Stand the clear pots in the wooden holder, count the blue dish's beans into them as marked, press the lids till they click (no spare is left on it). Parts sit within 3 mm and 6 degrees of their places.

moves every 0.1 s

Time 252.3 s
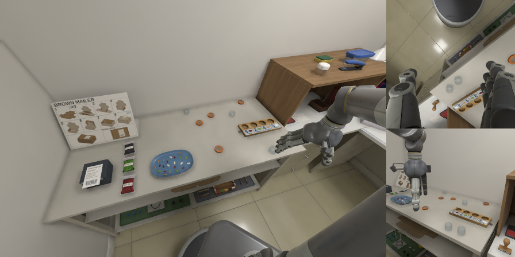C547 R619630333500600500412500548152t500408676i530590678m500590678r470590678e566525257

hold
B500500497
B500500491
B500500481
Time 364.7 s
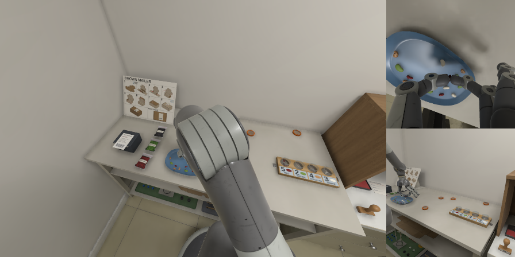C547 R497678361510599504594489534001t500485658i530609669m500509660r470606671e507546285

R500498500
R500490500i500498501r500496502
R503480500i500498501m500496499r500499500
R517475499500501500500
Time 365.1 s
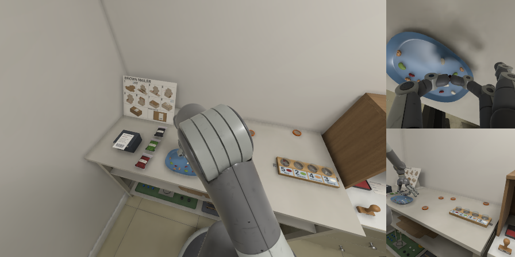C547 R498673361510599504594489534001t500485658i530605672m500509660r470601674e509544283

R533476498500502500500i500498501r500499500
R545484497500503500500
R551492496500503500500
R553498497499503500500t500503498i500498501m500496498
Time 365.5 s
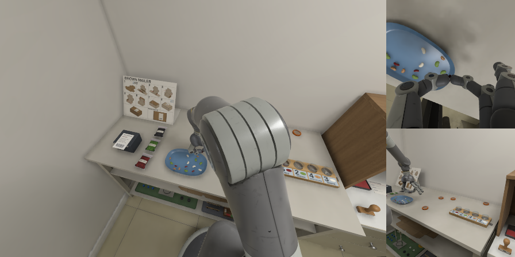C547 R516666360510599504595489530001t500485658i530603672m500509660r470600674e518538279

R554500497499503499500
R554500496500503499500
R554499496i500498501
R554499496500503500500
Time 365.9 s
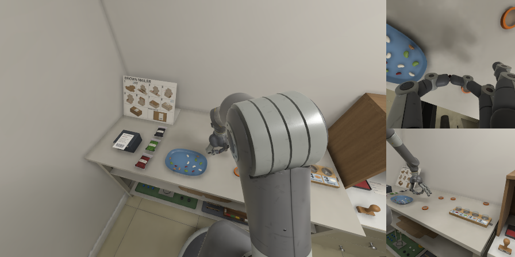C547 R540666359510599503596489526001t500485658i530602673m500509660r470600674e527535280

R554501496500503500500
R553500497500503499500
R554499496500503499500
R554500496500503499500
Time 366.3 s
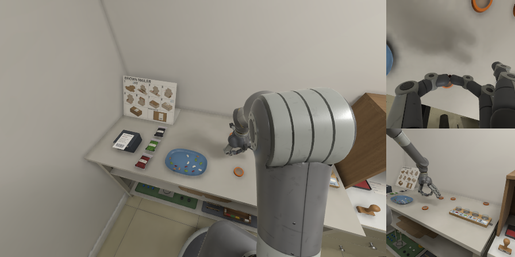C547 R563666357511599502597489522001t500485658i530601674m500509660r470600674e535534282

R554500496500503499500
R554500497500503500500
R554500497500503500500
R554500496500503499500
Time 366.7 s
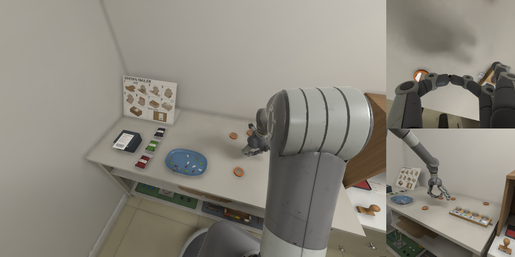C547 R587666355511599502598489518001t500485658i530601674m500509660r470600674e544536286

R553500496500503499500
R553499497501503499500
R554500496501503499500
R554501496500503499500
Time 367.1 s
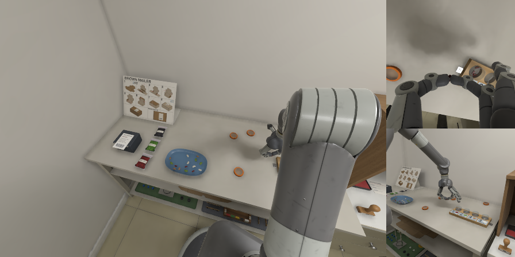C547 R611666354512599502598488513001t500485658i530601674m500509660r470600674e554539290

R552503496500503500500e522513515
R547510497e522515515
R540517497500502499500e522516515
R524521499
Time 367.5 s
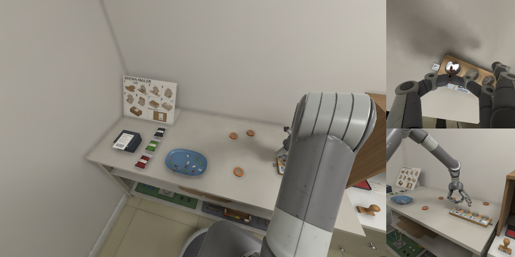C547 R632670352511599501599489510001t500485658i530601674m500509660r470600674e564545297

R508520500
R500512500
hold
hold
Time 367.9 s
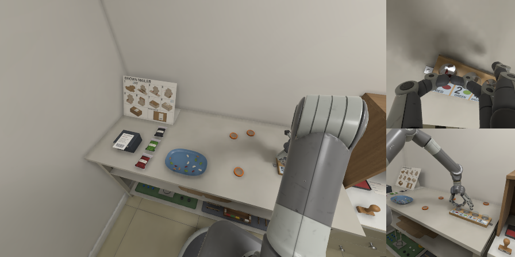C547 R634676352512599501599488509001t500485658i530601674m500509660r470600674e567548299

hold
R500499500t500502499m500497499
R500498500t500501500m500499500
R500497500t500499500m500501500
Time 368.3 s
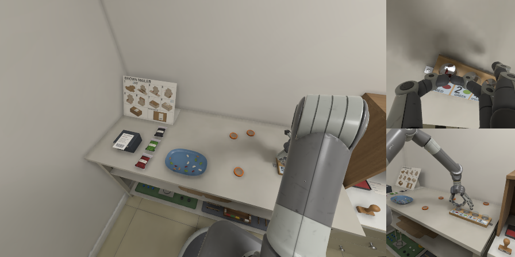C547 R634675352512599501599488509001t500485658i530601674m500509661r470600674e566548299

R499495500t500498500m500502500
R498488500t500496500m500504500
R494482500t500494500i500504498m500508500r500505498
R478481501500501500500t500492500i500514491m500511500r500514492
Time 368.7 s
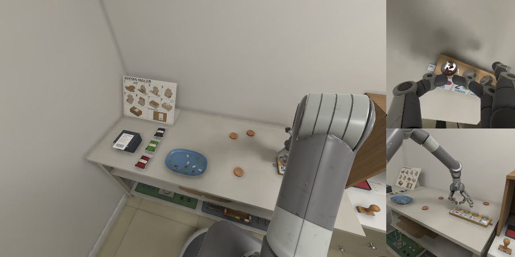C547 R632670352512599501599488509011t500481658i530603673m500515660r470603672e565545297

R462485502500502500500t500494500i500516489r500518489
R451491502500503500500i500515489r500515489
R448496502500503501500i500511491r500511491
R447499503500502501500i500508494
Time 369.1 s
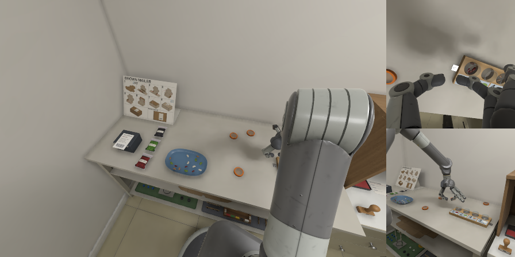C547 R611666353512599501599488505022t500476658i530621660m500522661r470618663e554539291

R447500503499502500500i500505496r500505496
R447500502499502500500r500505496
R447500502500502501500r500505496
R447500502500503501500r500504497
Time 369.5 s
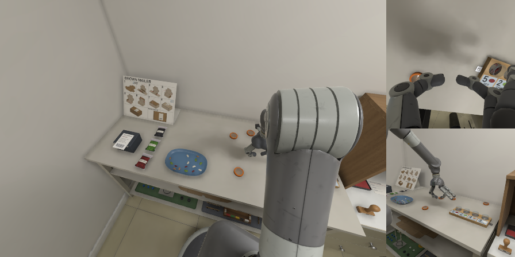C547 R587666354512599501599488501023t500476658i530624657m500522661r470623659e543536286

R447501502
R446500503500502501500
R447500503500503501500
R447500502
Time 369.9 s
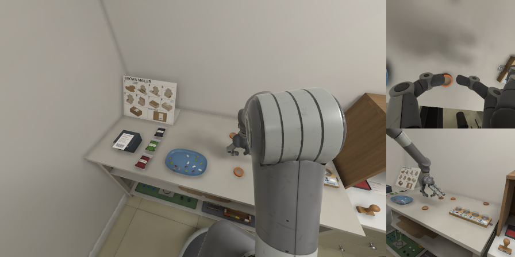C547 R563666355512599500599488497023t500476658i530624657m500522661r470624657e533535283

R447501502499502501500
R447500502500503501500
R447500503
R447500502500502500500
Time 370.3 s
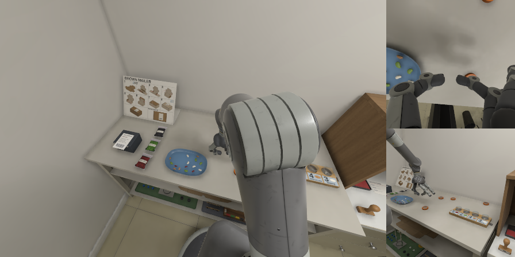C547 R540666356511599500599489494023t500476658i530624657m500522661r470624657e524536280

R447500503500502500500e476506497
R447500503500502501500e476507497
R448502502500503501500
R450511502
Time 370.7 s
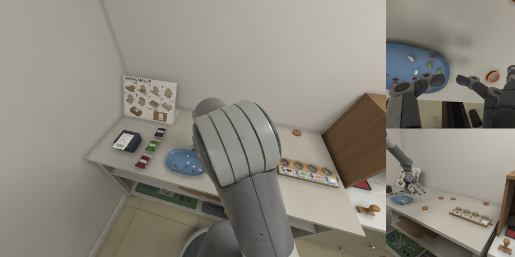C547 R516667358511599499599489490023t500476658i530624657m500522661r470625657e514539279

R454521502500502501500
R468531502
R484537501
R495533500
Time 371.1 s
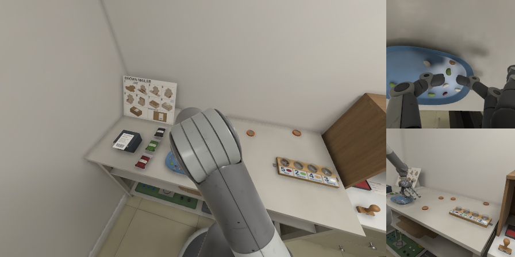C547 R504681358511599499599489488023t500476658i530624657m500522661r470625657e504547284

R499524500
R501512499
hold
R501500500
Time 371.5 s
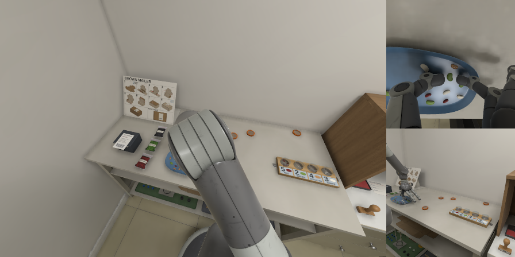C547 R504686358510599499599489488023t500476658i530624657m500522661r470625657e503550287

hold
R500500500
hold
Rt500505500m500494499
R500501500
R500502500
